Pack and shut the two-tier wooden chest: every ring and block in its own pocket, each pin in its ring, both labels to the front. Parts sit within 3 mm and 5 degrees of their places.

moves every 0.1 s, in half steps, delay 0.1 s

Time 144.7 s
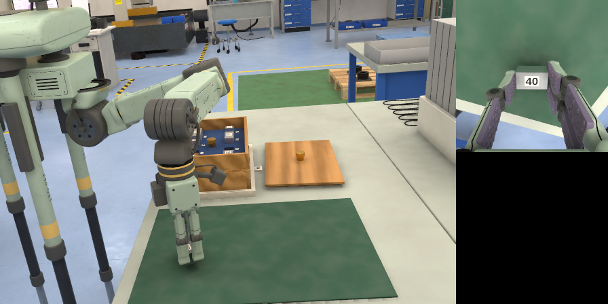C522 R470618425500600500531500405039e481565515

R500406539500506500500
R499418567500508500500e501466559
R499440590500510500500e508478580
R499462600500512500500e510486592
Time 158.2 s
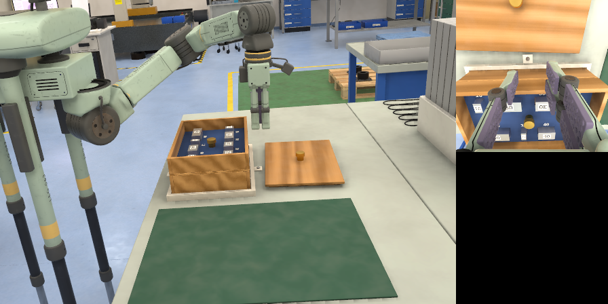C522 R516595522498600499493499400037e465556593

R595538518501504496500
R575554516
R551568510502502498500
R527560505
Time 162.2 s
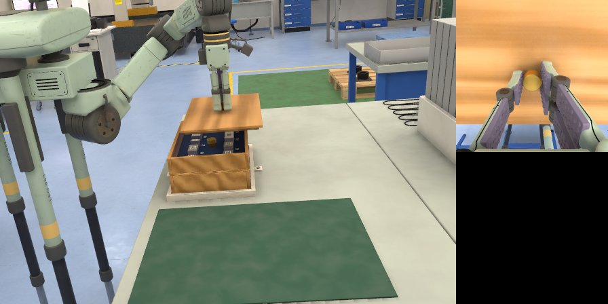C522 R488582526500600500496500400022e449548603

R475546499e500524518
R490536500e504522511
R498518500e503512505
R500504500e500502502
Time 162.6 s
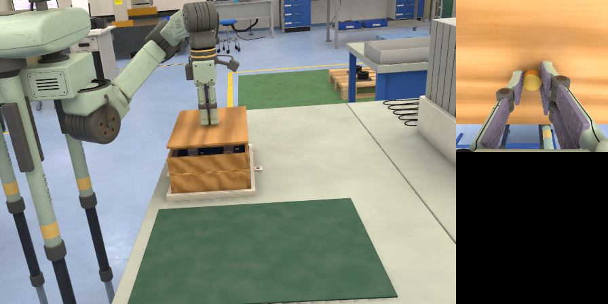C522 R481591525500600500497500400022e448551607

hold
hold
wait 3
R500502498
R499508496
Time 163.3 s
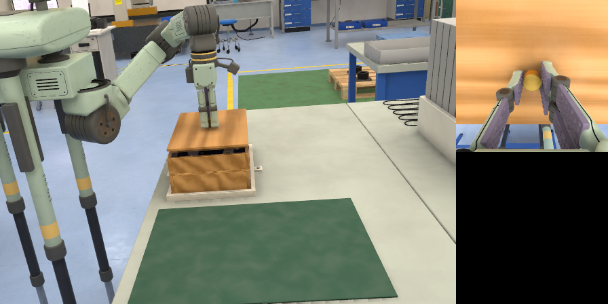C522 R481592525500600500497500400022e448552607

R500514498
R500518498
R498512500
hold
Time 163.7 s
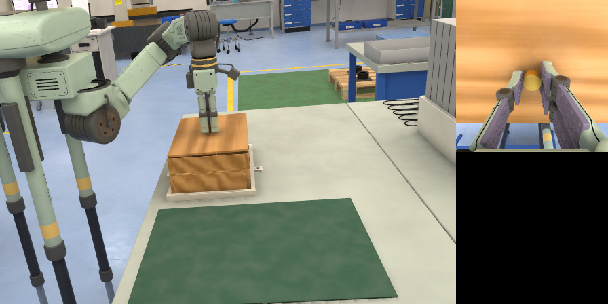C522 R480596525500600500497500400022e448553607

hold
hold
R500500500500500500510
R500500500500500500508
hold
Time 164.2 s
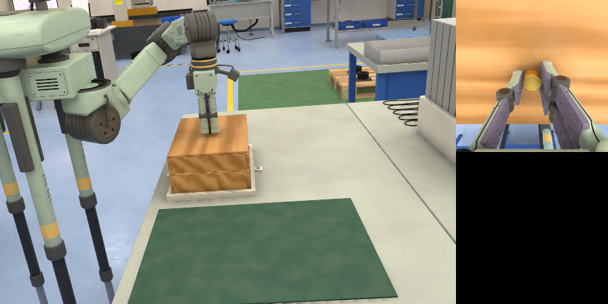C522 R480596525500600500497500400023e448553607

hold
hold
hold
R500468500500500500530
R500436500
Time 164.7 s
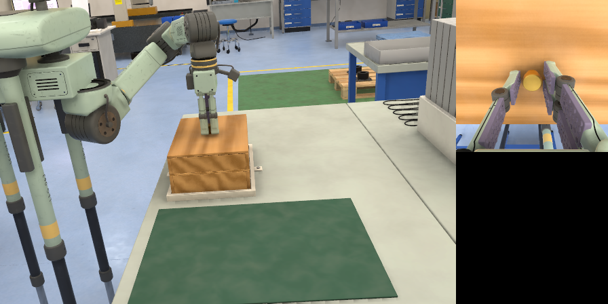C522 R480596525500600500497500400030e448553607

R500416500
R500410500
R500426500
R500452500
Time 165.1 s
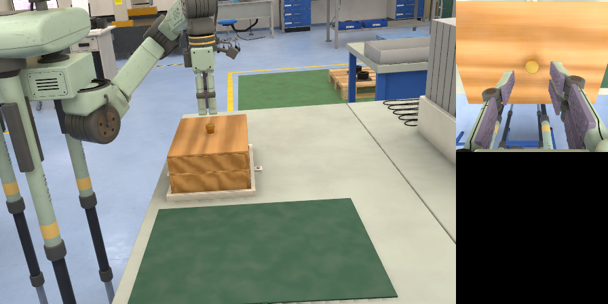C522 R480580525500600499497499400050e447547604

R500478500
hold
hold
hold
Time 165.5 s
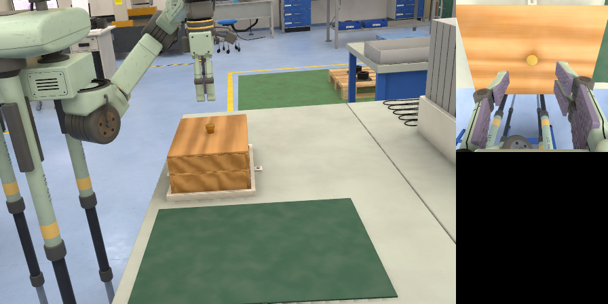C522 R480574525500600500497500400060e446544602

hold
hold
hold
hold
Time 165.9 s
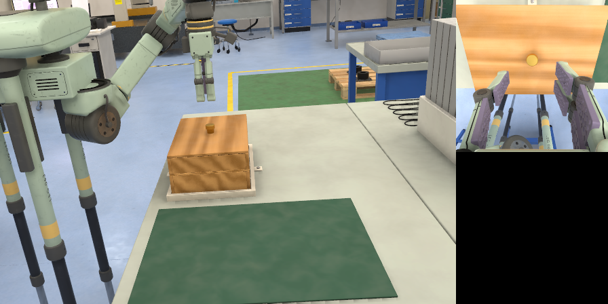C522 R480574525500600500497500400060e446544602

hold
hold
hold
hold
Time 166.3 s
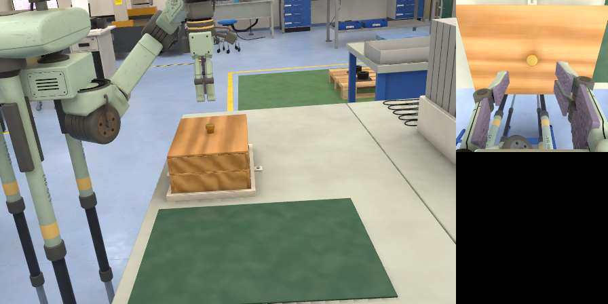C522 R480574525500600500497500400060e446544602

done
